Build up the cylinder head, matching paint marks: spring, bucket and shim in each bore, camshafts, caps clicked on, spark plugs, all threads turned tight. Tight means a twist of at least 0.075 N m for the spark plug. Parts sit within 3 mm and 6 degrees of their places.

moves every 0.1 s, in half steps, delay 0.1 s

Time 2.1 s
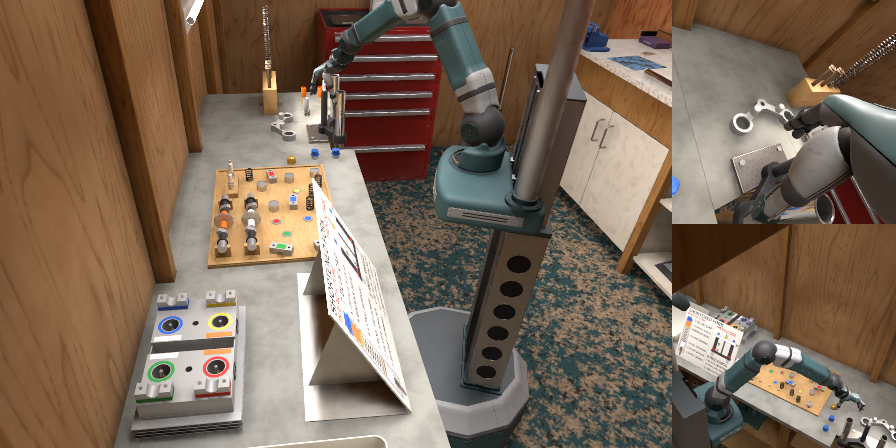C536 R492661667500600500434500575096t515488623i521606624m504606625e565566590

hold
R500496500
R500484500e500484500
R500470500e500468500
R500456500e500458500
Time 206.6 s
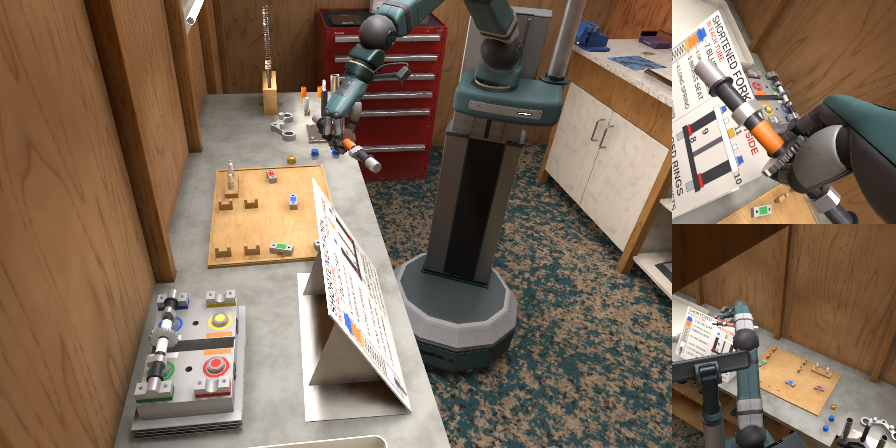C536 R514621491503600496430500429001t512539623i523558626m505552622e587547582

B487499528
R497496499 B494499514
R497496499 B502500505
B511500505
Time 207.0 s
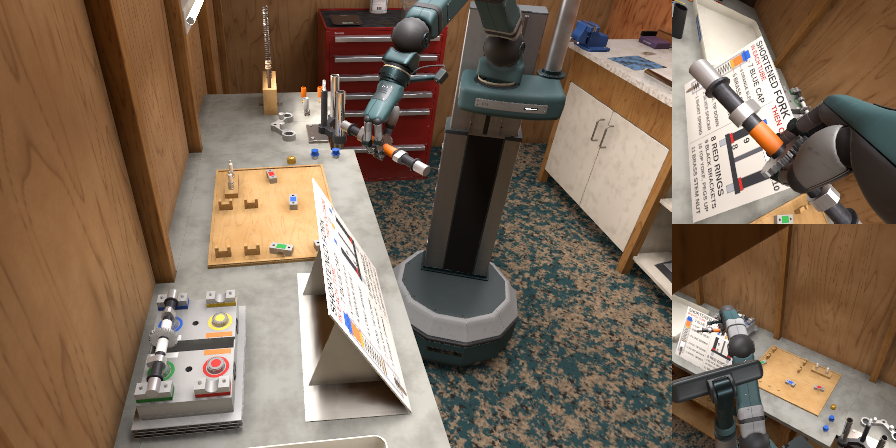C536 R526621488503600497435500424001t513538624i526557626m506552622e591547582

B522500512
B533500519
B543501526
R503498496 B551501531
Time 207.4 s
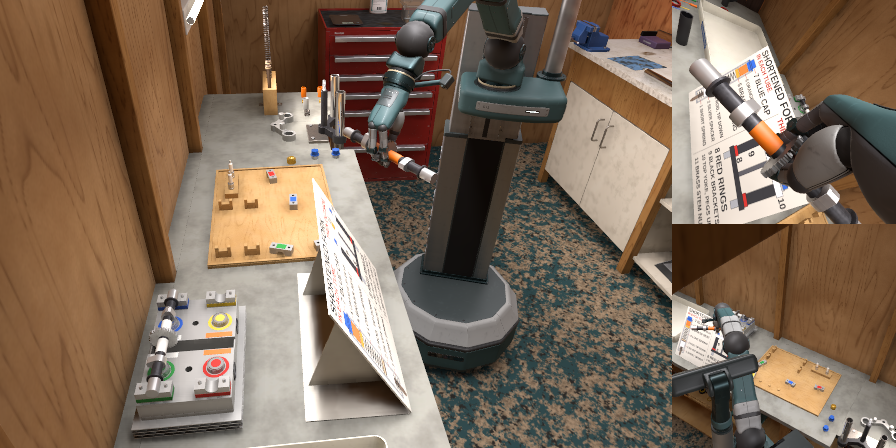C536 R529621474504600497438500422001t513538624i526557626m506552622e592547568

B557501534
B562502536
B567502540
B569502539
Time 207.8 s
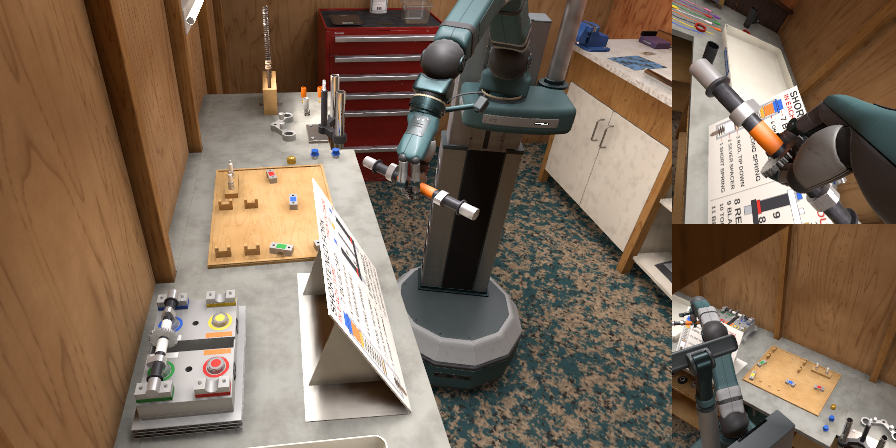C536 R543621439504600497447500415001t513538624i526557626m506552622e595547538

Rt509519493i494481492 B569502539
B567502540
R502492501 B563502537
B558502534
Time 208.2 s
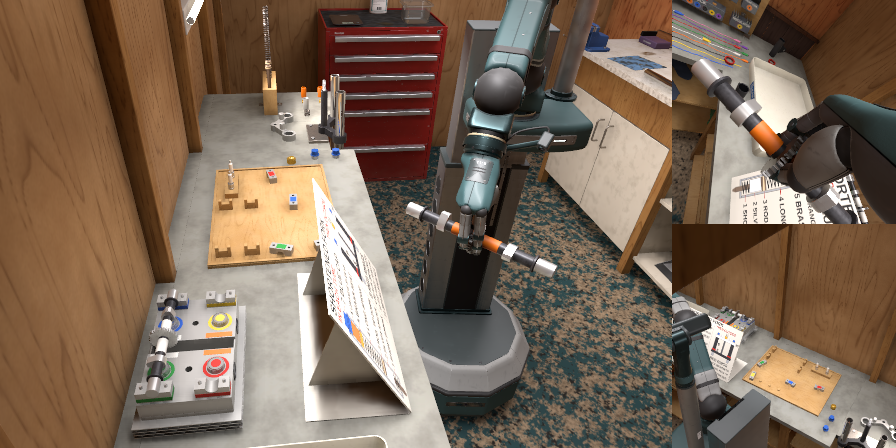C536 R562622401504600498457500410001t513538624i525557626m506552622e602547507

B552502530
B545501525
B535501519
B525501514
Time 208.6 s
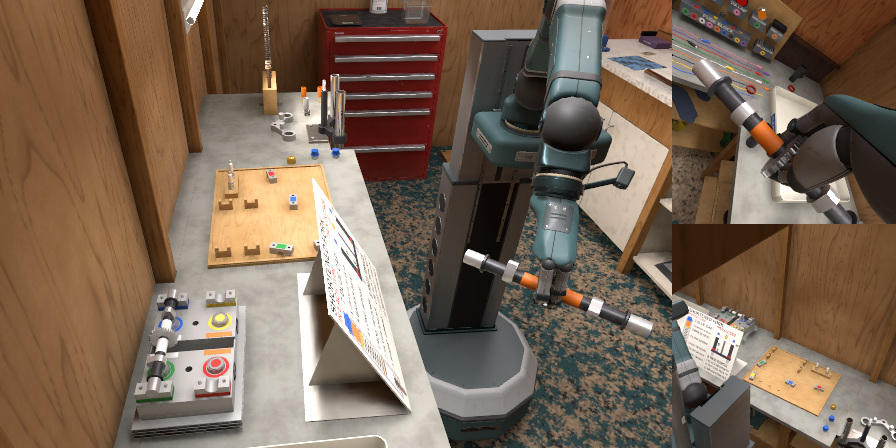C536 R579622375504600498465500406001t513538624i525557626m506552622e609547485

R499492506 B514500508
B506500500
B503500492
B506500481
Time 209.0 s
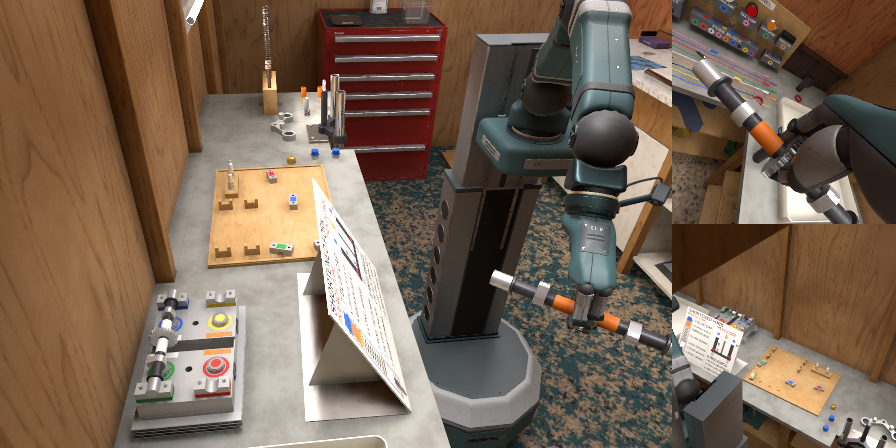C536 R582621370504600498466500406001t513538624i525557626m506552622e610547481

B510500469
R500496498500502498500 B514500459
R498496500 B518500450
R498494502 B521499442
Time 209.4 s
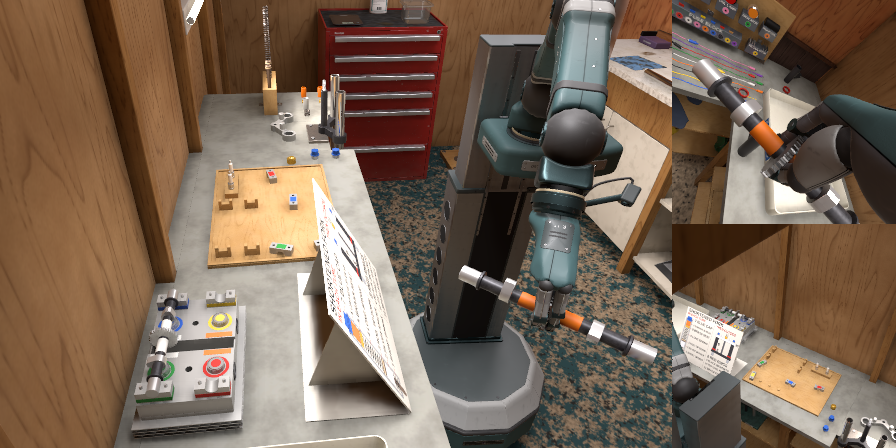C536 R566621370505600498457500410001t513538624i525557626m506552622e603547478

B523499435
R498496501 B525499430
B527498425
B528498420
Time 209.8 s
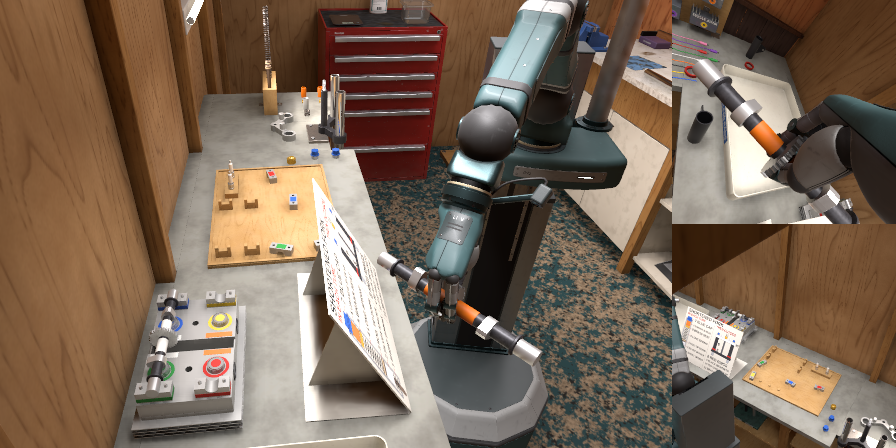C536 R531621375504600497440500420001t513538624i525557626m506552622e587547474

B529498419
R501494502 B529498420
B529498420
B527498423
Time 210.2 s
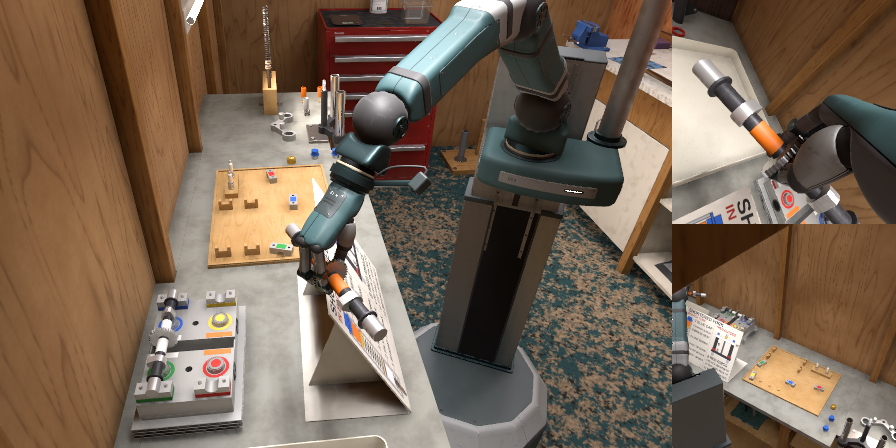C536 R490621391503600496422500437001t513538624i525557626m506552622e569547473

B526498427
R501494501 B524498434
B522499441
R503494500t510518494 B518499449
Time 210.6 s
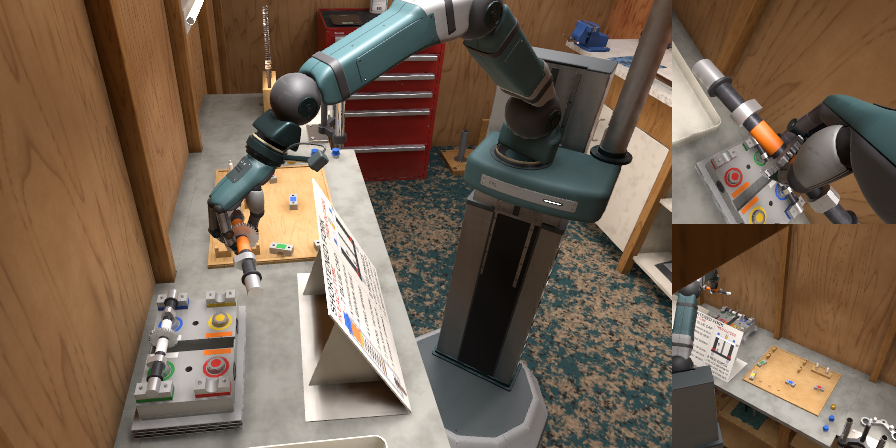C536 R458621412502600495411500455001t513538624i525557626m506552622e554547476

B515499458
B512499467
R503494500 B508500478
B504500489
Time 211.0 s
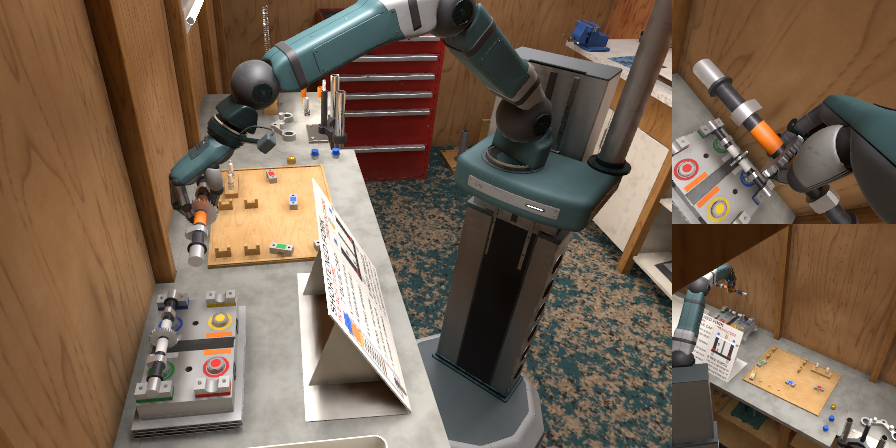C536 R443621427502600495406500466001t513538624i525557626m506552622e546547478

R506492499
R504492501
hold
hold
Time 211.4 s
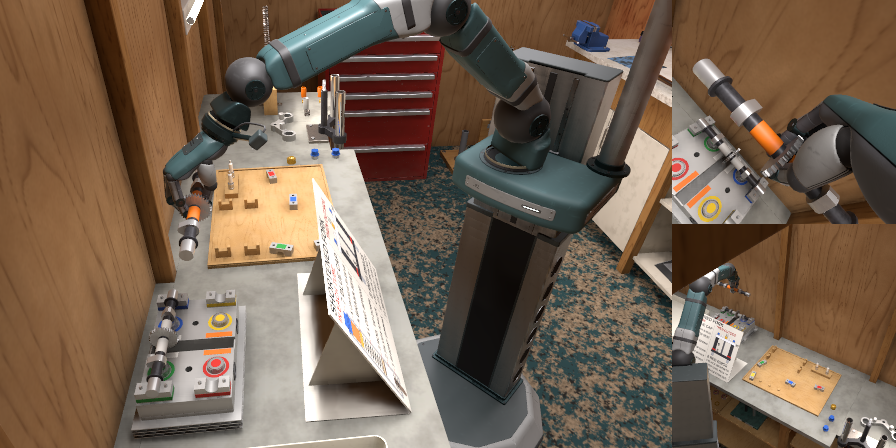C536 R442621428502600495406500466001t513538624i525557626m506552622e546547478

hold
hold
R504516498
R506540492
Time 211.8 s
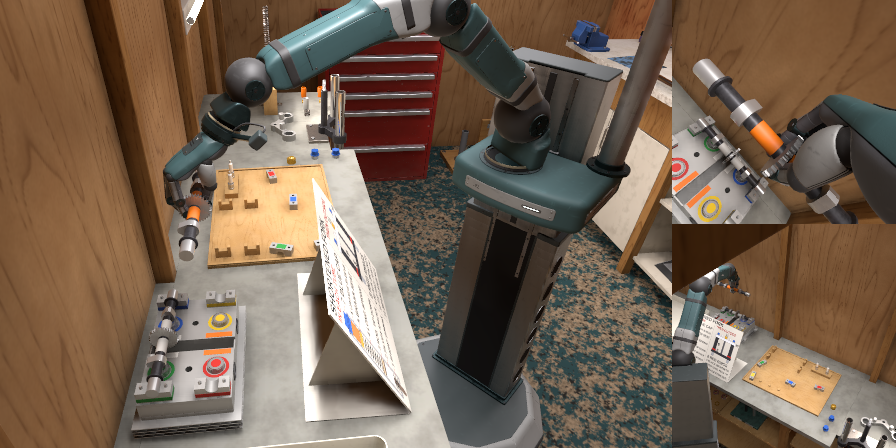C536 R442622428502600495406500466001t513538624i525557626m506552622e546548478

R508562488498500499500
R509574487
R509580487497502501500
R510580485496502499500
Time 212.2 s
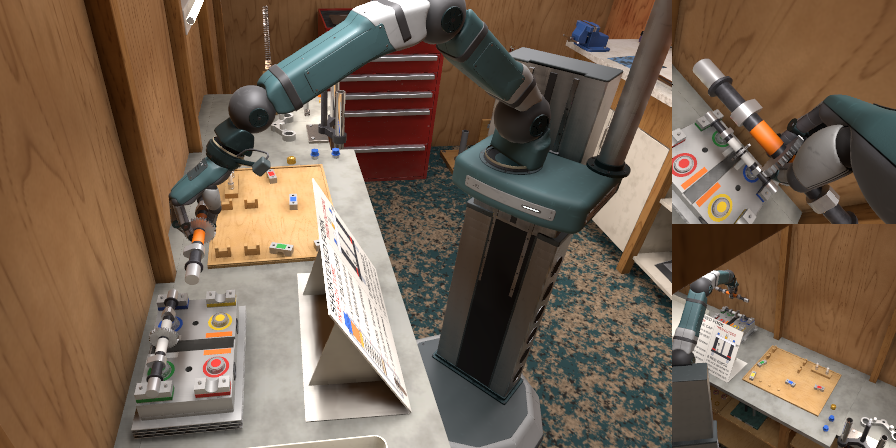C536 R444637425503600494406500466001t513538624i525557626m506552622e543552476

R510578485
R510578485497500501500
R510580485497502501500
R512580486497502498500
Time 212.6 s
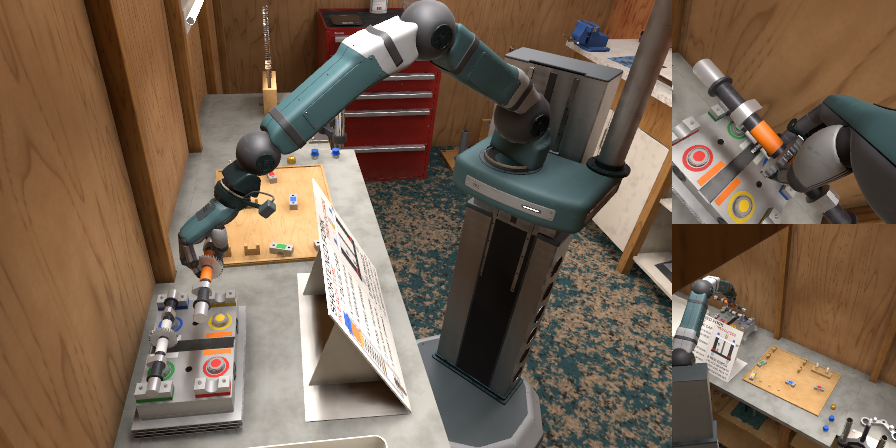C536 R445655422503600492406500467001t513538624i525557626m506552622e538559472

R509578487
R509574487497500501500
R508564488497500501500
R507548490
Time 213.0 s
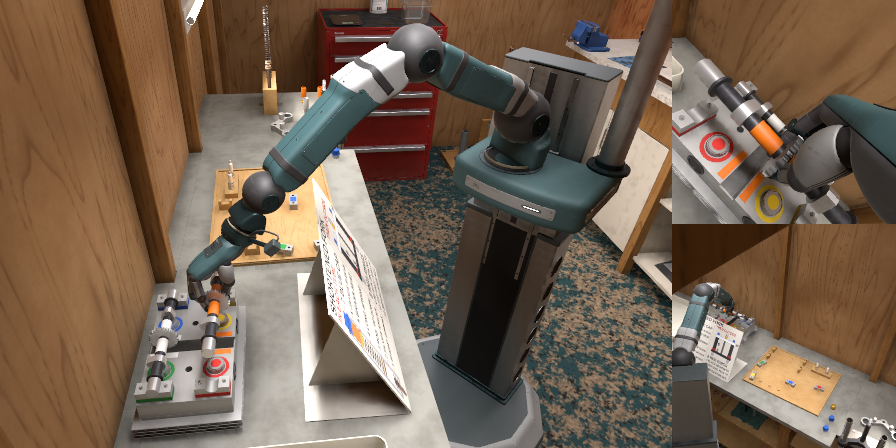C536 R447673419504599490405500468001t513538624i525557626m506552622e534568469

R503522495
hold
R502492501
hold
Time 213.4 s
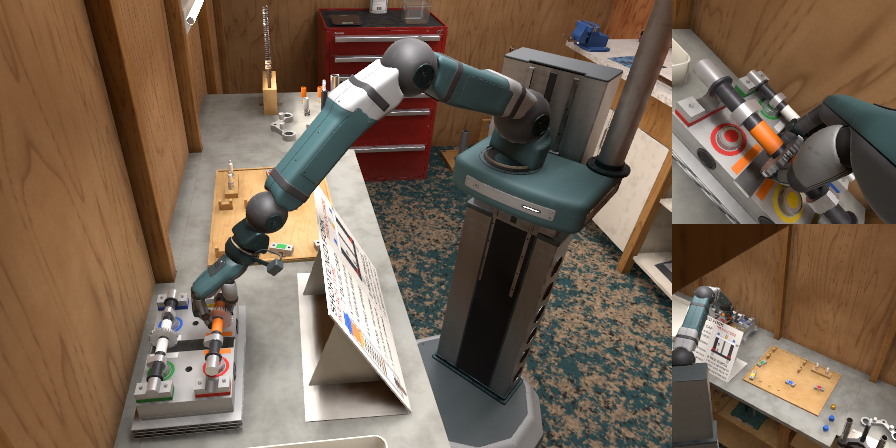C536 R448678418504599490405500468001t513538624i525557626m506552622e533570468

hold
R496502499
R489508498
R491514499
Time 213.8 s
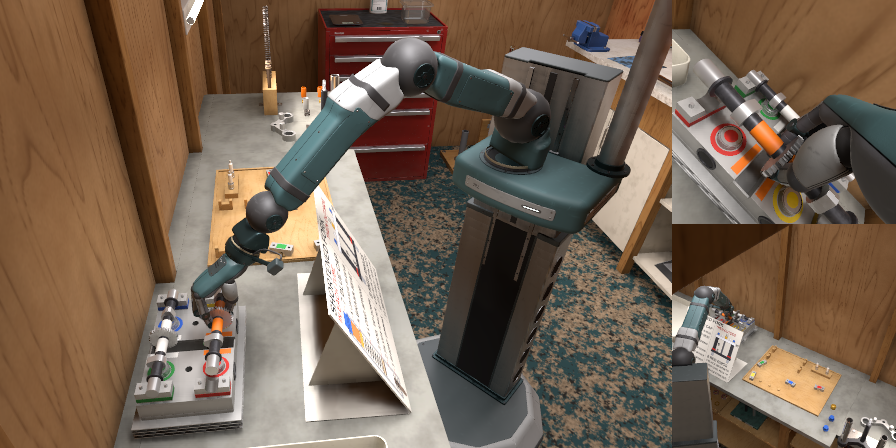C536 R447679418504599490405500468001t513538624i525557626m506552622e533572468

R496514499502498501500
R500514500
R501512498
R501514498
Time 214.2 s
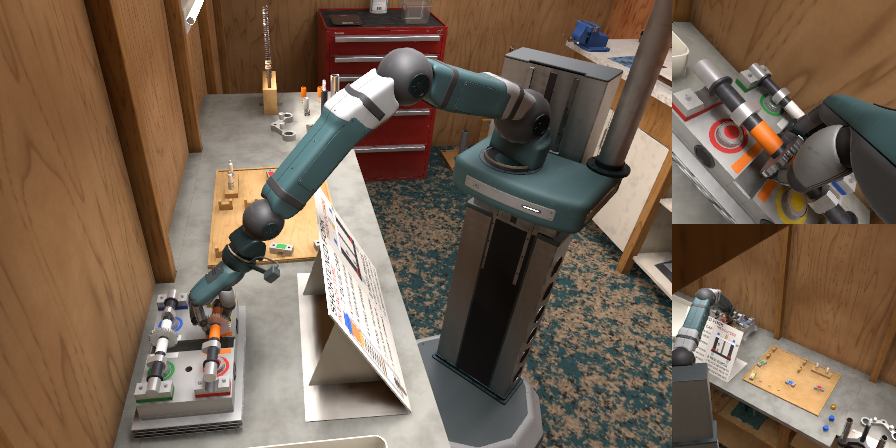C536 R446683418504599490406500467001t513538624i525557626m506552622e531576467

R502516501
R502514501
R502516501t508514495i496486495
Rt503505499i499495499
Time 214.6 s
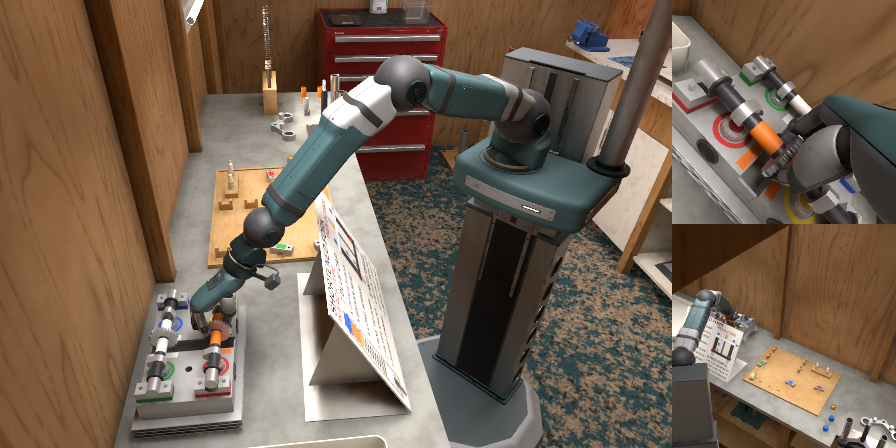C536 R446687418503599490406500467001t513538624i525557626m506552622e530579466

R500502500t500499500i500501500m500501500
Rt501496500i500502499m500504500
R503496499t501495500i500505500m500506501
Rt502483500i500516499m500519502
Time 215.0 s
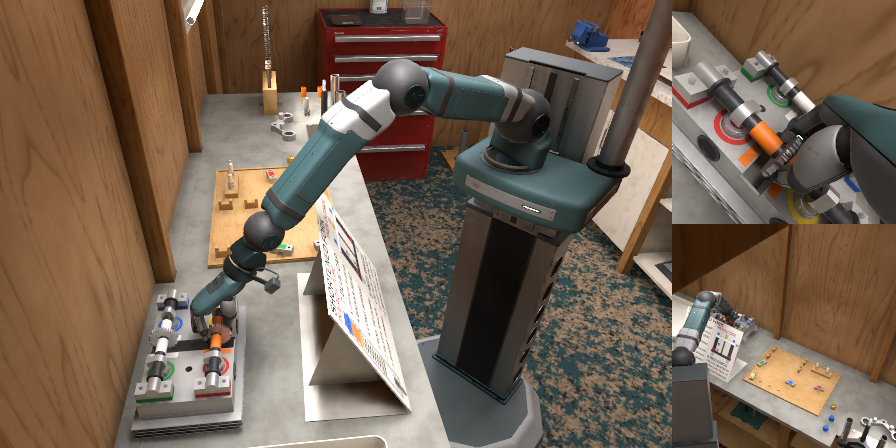C536 R446688418503599491406500467007t512535624i525560627m506554622e530579466

Rt503476500i498521498m500527502
Rt504476499m500528501
Rt502492499i499506499m500521499
Rt500501500i500499500m500504500
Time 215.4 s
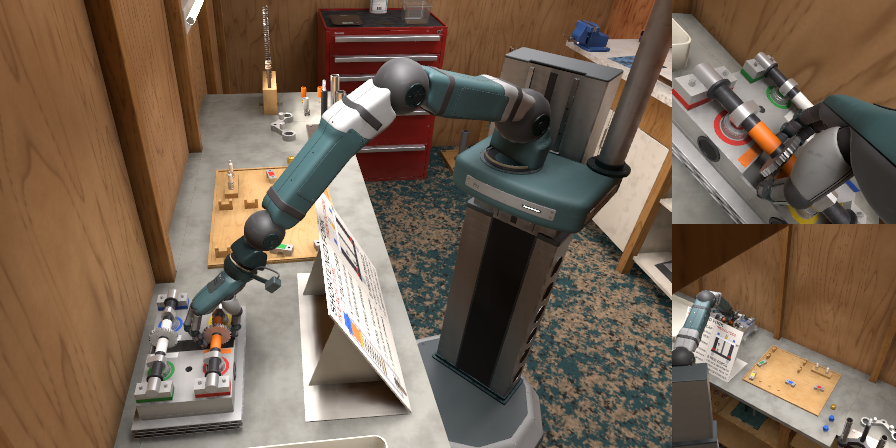C536 R446688418503599490406500467056t516511624i524581625m506583624e530579466

Rt499505501m500493501
Rm500490502
hold
Ri500499500m500497500
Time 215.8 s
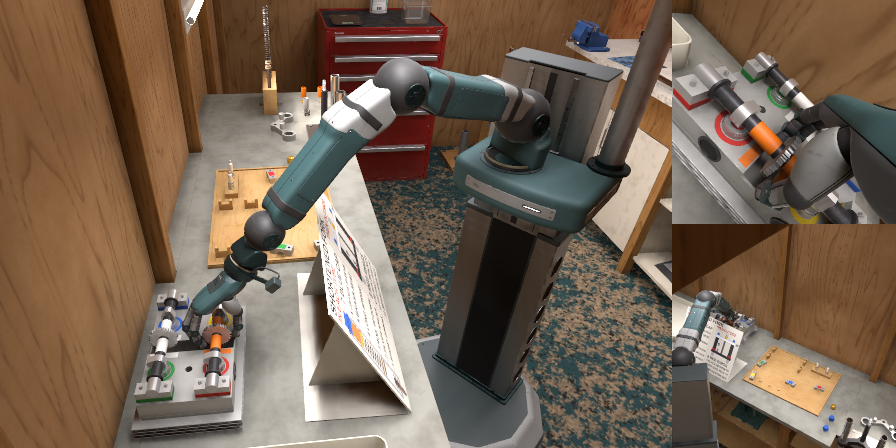C536 R446688418503599490406500467049t515515625i524578625m506580625e530579466

hold
hold
R498498499
R493488500
R487476501500502500500
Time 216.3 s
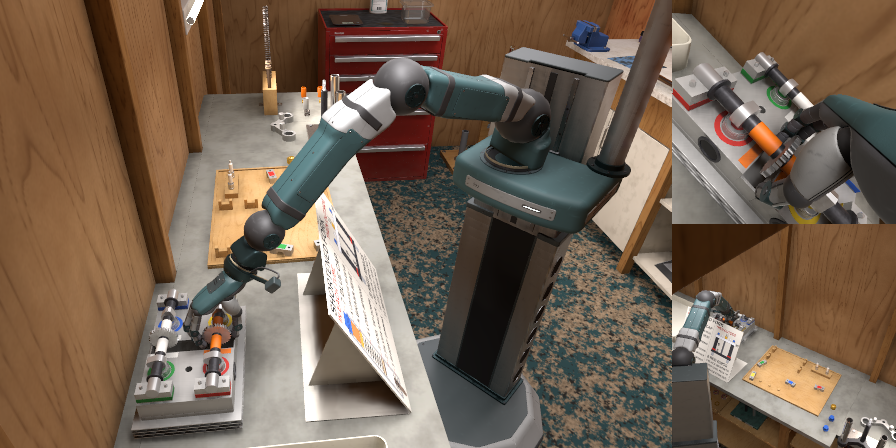C536 R445687418503599490406500467047t515515625i524578625m506578625e530579466

R489460502
R495452504
R498450506
R498454506
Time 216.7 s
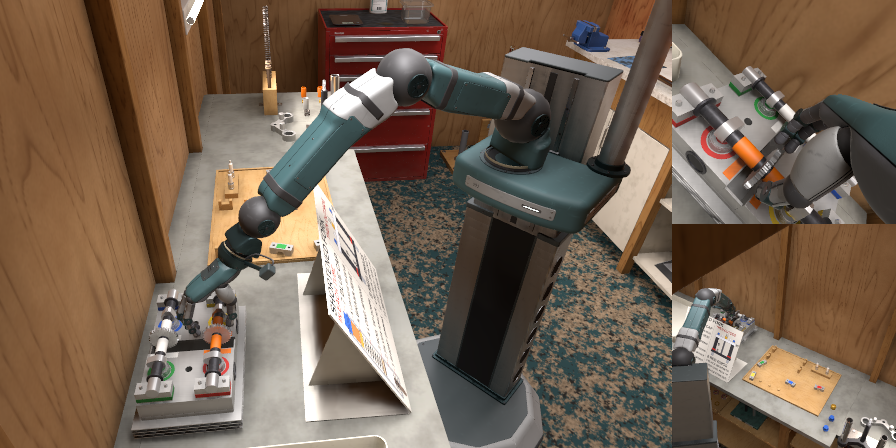C536 R444678419503599490405500468047t515515625i524578625m506578625e532573468

R499472504
hold
R500500500
hold
hold
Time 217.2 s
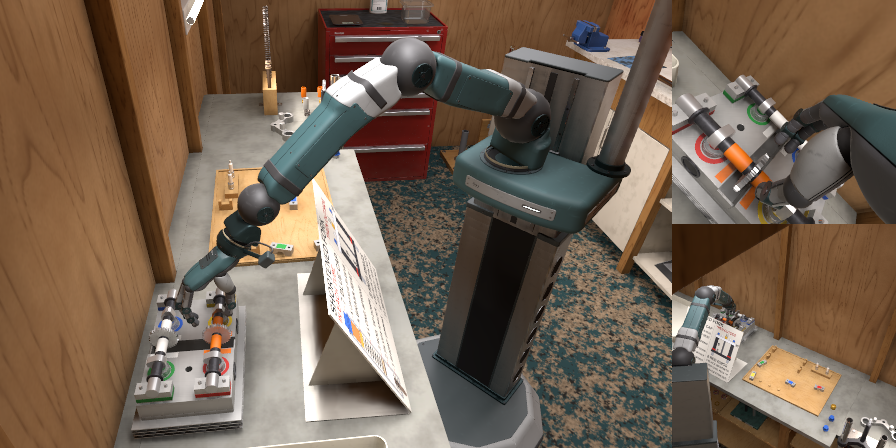C536 R444674419503599490405500468047t515515625i524578625m506578625e533571469

hold
R498500499
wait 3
Ri500502501m500499500
Rt500494501i498508502m499491497
Rt500484501i495516502m499474480
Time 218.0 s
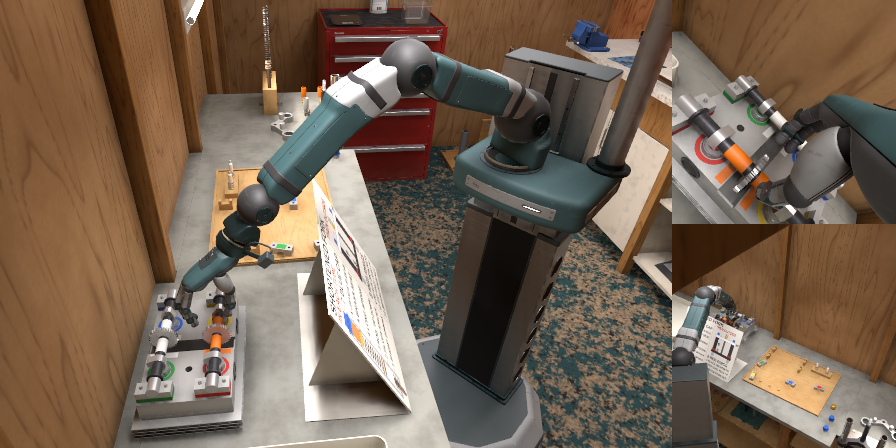C536 R444674419503599490405500468048t515515625i524579626m506577625e533571469

Rt500477499i493522498m500468460
Rt501479497i494519496m501479460
Ri496511497m501492474
Rm501499488
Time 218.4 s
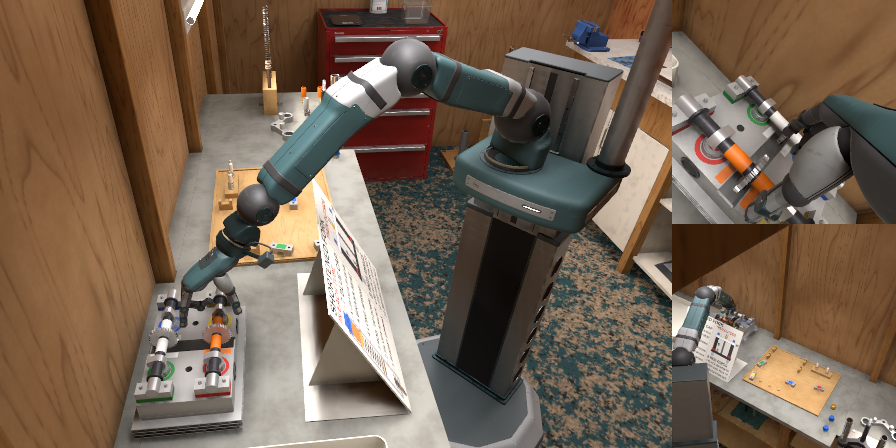C536 R444674419503599490405500468067t515492624i517603624m506544584e533571469

Rm500499494
Rm500500496
R497496512500502500500t500516502i500489502
R490486529502502501500
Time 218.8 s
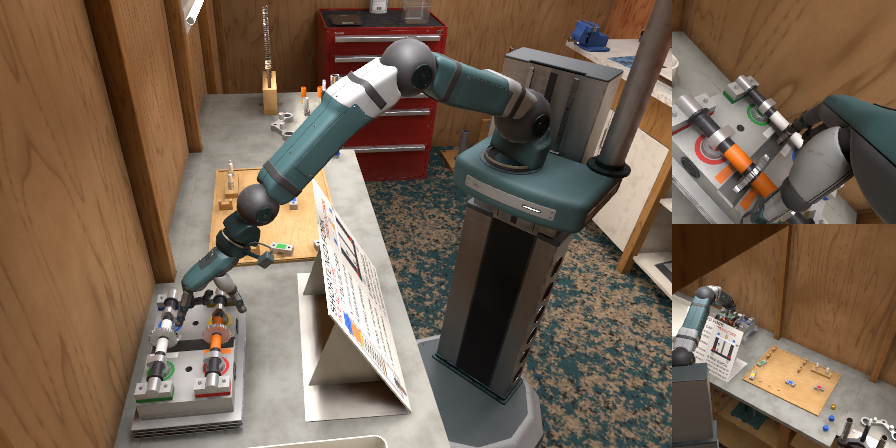C536 R444674419503599490405500468071t516488623i515605624m506544575e533571469

R482476555503502502500i500487501
R479470582505504503500t500503500i500496500
R480472605507506504500t500502500i500497500
R485478623508508503500
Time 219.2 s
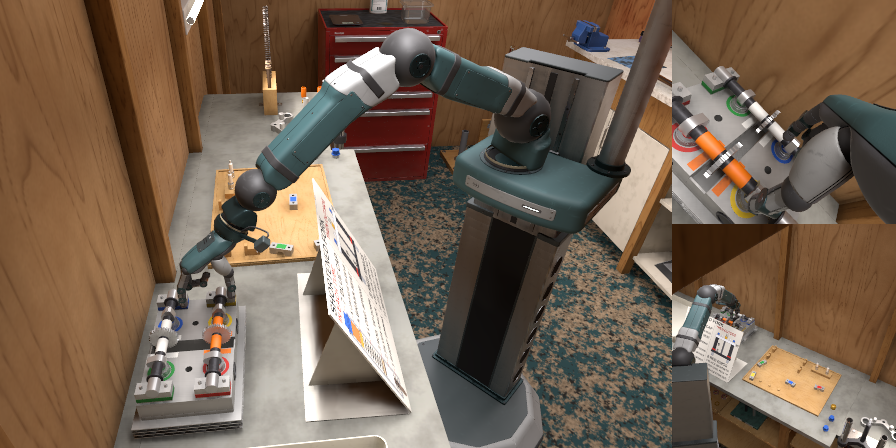C536 R440669433501600493404499471049t516503625i516592626m506544574e533565476

R490488633508510503500t500509500i500492500m500500498
R495498636508512503500t500501500i500498500m500499500
R501506635509512501500t500509500i500491500m500500498
R505512636509512501500t499496500i499503500m500500501
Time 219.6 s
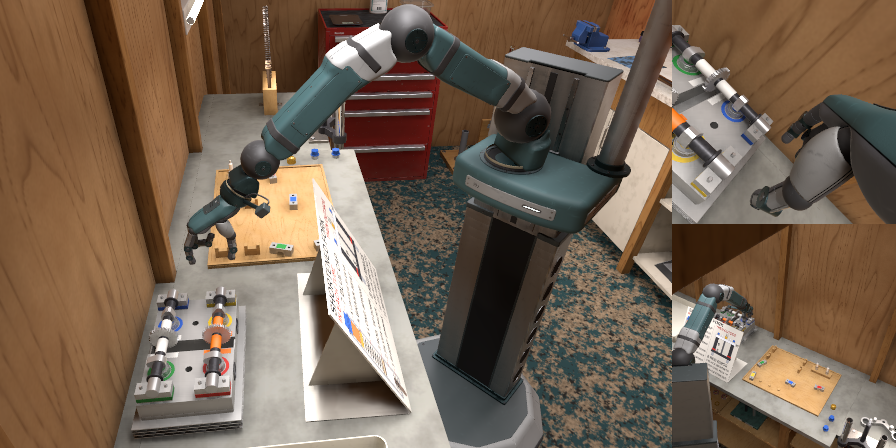C536 R438667461498600499402498478042t516508625i516587626m506543574e533559488

R510516636508512503500
R512520636507514500500
R517522636507514500500
R520524636507514500500
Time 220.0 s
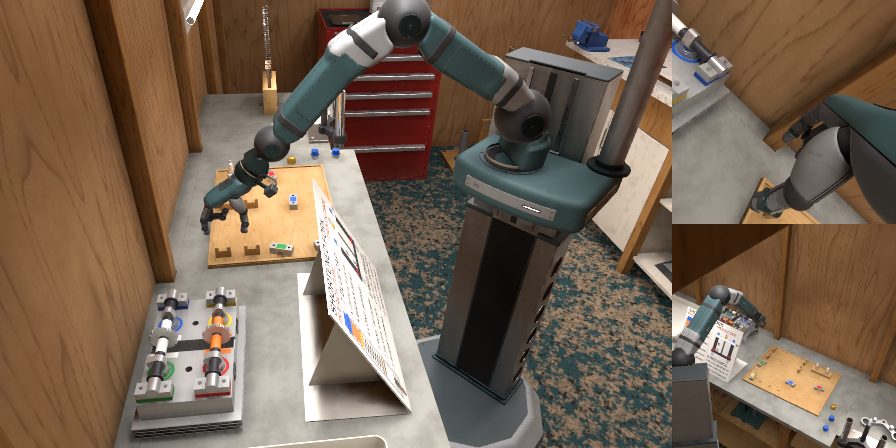C536 R440671489498600504401498488046t515505625i515589626m506544574e533557500

R524526634507514500500
R526530633507514500500
R530532631507514500500
R535532632507514500500
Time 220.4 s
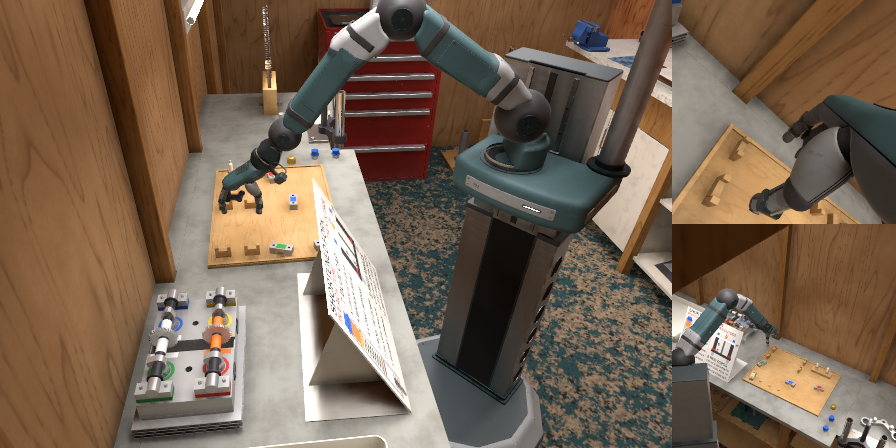C536 R446677517498600509400498498047t515504625i515589626m506544574e533558512

R539532629507514500500
R542534627508514498500
R547534623508514498500
R556532622508514498500
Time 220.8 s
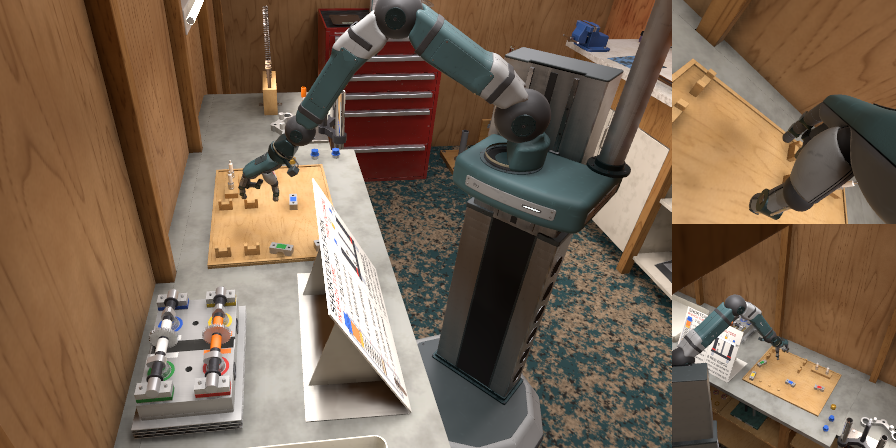C536 R454684544500599515400499509047t515504625i515589626m506544574e533561524

R562530612509512497500
R564526598509508497500
R560522576508506498500
R548516554507504497500
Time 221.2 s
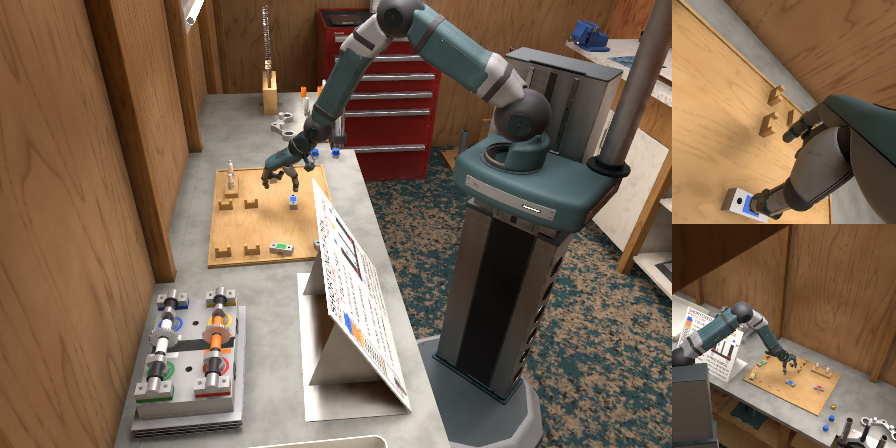C536 R467690565503598521401500516047t515504625i515589626m506544574e536563535

R533508534504502498500
hold
R504500505
hold
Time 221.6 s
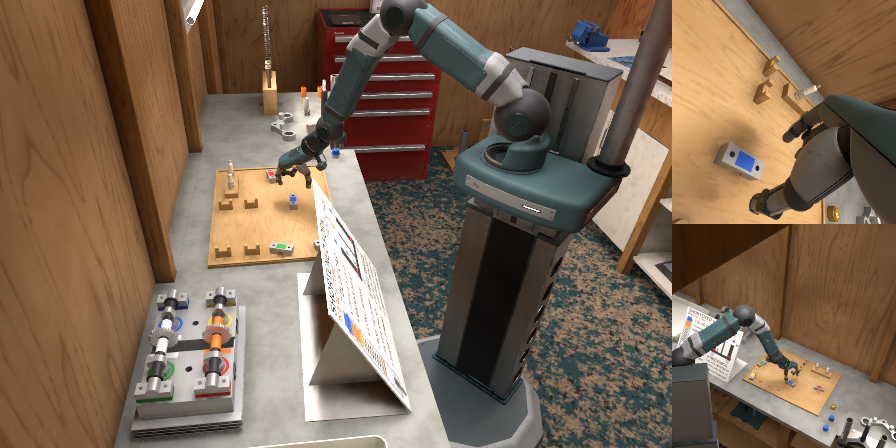C536 R472692571504597523402500518047t515504625i515589626m506544574e537563537

hold
hold
R501508496507492500500t500503499i500497499
R499518490514482500500t500509499i500491499
R497526486522474500500t500510500i500490500
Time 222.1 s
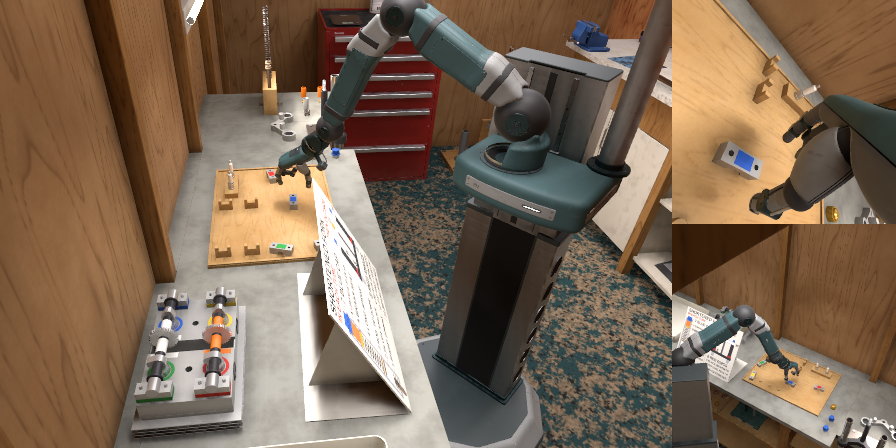C536 R472693571503596527401500514044t515506625i515587625m506544574e536564537

R497528483524470500500t500511500i500487500
R500534486523474498500t501500500i500498500
R499538490517480499500t501504500i501495500m500500498
R499538494510488499500t500502500i500496500m500499500
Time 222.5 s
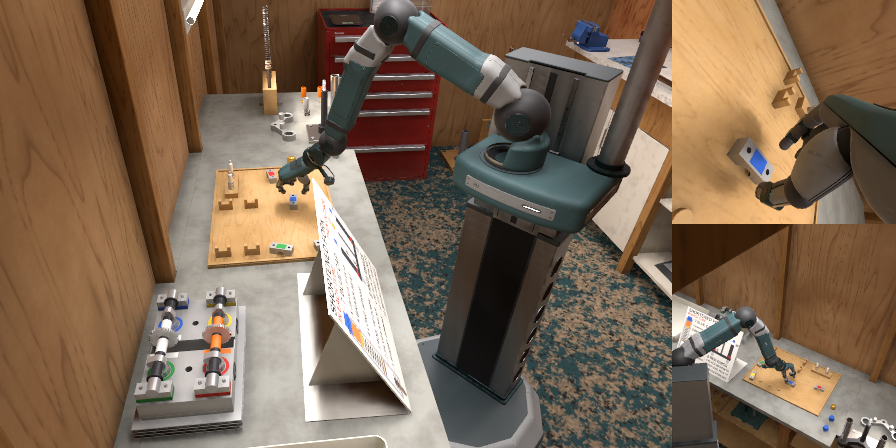C536 R472699569497591542400500494030t515515624i515577625m506544574e533570537

R499532497i500495500m500500501
R499518497t500504500i500495500m500500501
Rt500505500i500495500
Ri500495500
